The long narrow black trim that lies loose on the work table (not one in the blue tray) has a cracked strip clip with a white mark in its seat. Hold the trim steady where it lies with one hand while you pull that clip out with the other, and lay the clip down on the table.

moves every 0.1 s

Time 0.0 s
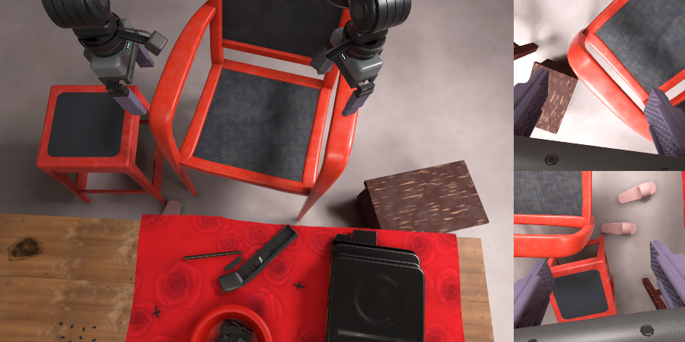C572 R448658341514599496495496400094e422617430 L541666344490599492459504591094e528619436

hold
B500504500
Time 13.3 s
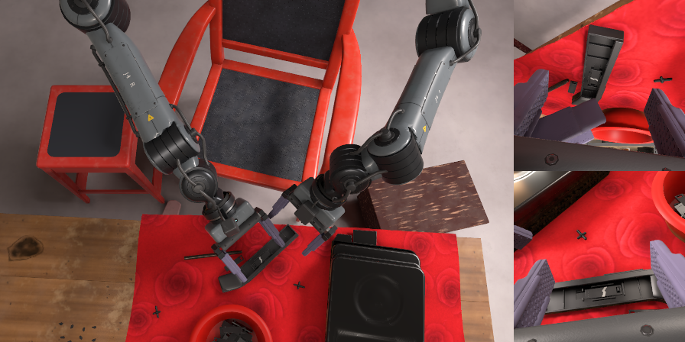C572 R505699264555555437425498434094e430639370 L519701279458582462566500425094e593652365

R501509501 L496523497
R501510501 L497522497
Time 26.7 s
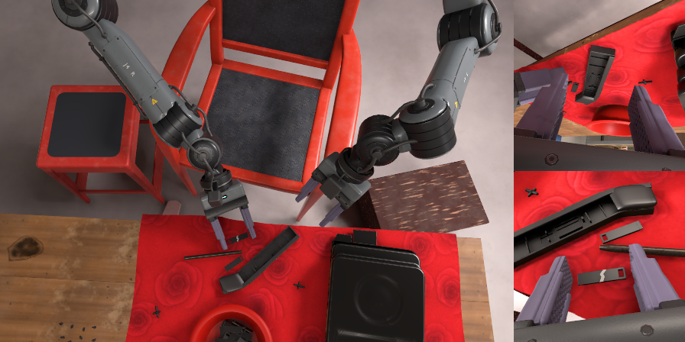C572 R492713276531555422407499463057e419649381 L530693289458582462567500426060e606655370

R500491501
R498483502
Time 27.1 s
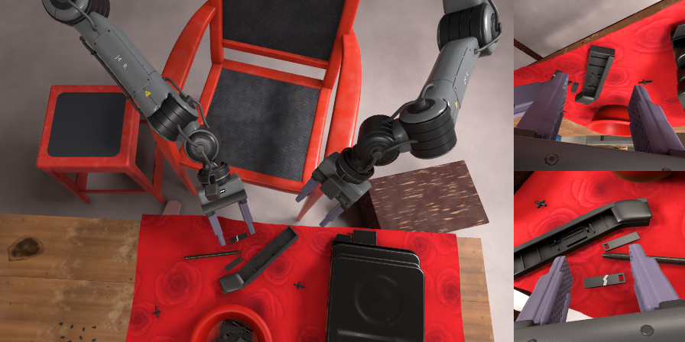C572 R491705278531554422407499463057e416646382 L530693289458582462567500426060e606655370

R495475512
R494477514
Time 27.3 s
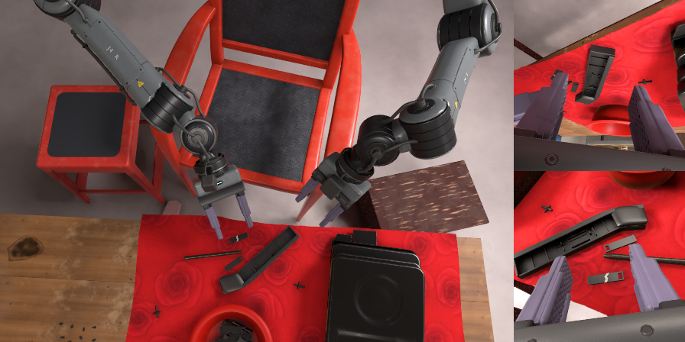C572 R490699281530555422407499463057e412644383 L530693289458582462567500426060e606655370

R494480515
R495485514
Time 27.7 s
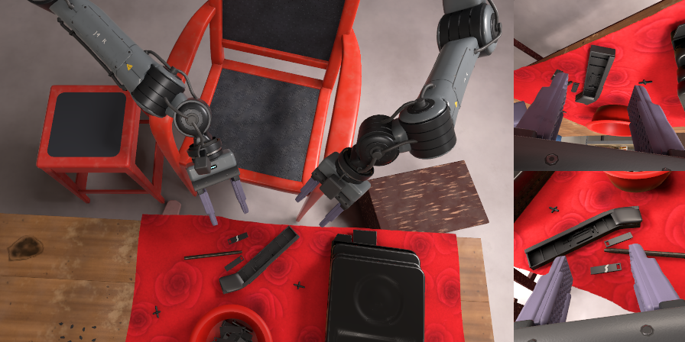C572 R488693286531555422407499463057e406641387 L530693289458582462567500426060e606655370

R499498502
hold
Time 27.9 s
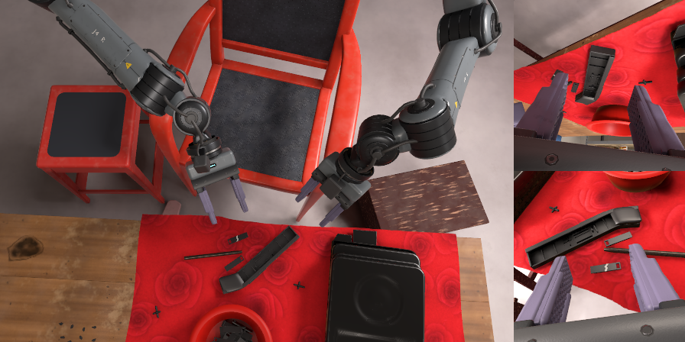C572 R488693287531555422407499463057e406641387 L530693289458582462567500426060e606655370

hold
hold
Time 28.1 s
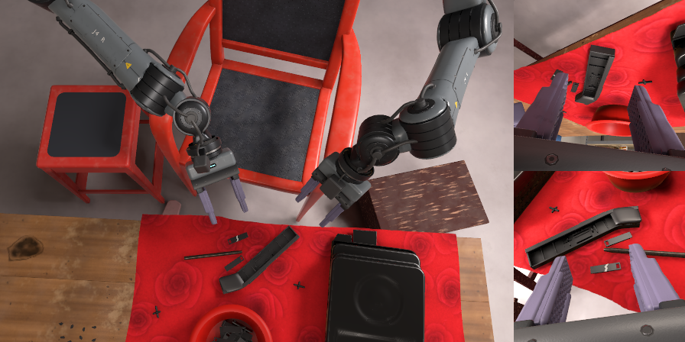C572 R488693287531555422407499463057e406641387 L530693289458582462567500426060e606655370

hold
hold
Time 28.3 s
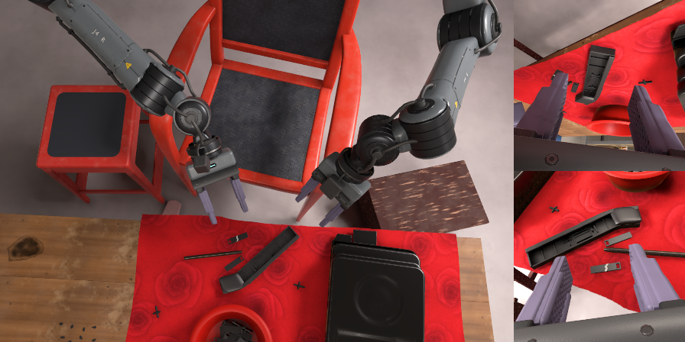C572 R488693287531555422407499463057e406641387 L530693289458582462567500426060e606655370

hold
hold
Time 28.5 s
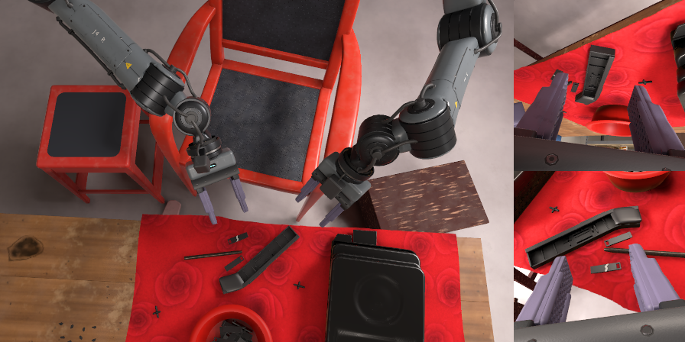C572 R488693287531555422407499463057e406641387 L530693289458582462567500426060e606655370

done
